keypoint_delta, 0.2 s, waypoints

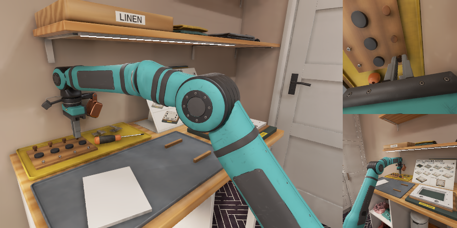R -376 318 732, 0 100 0, -70 0 71, 12. Base. Camera 352, 0 30 95, 100 -1 0

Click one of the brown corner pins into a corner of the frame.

R500497500491501509508501492 B500500500
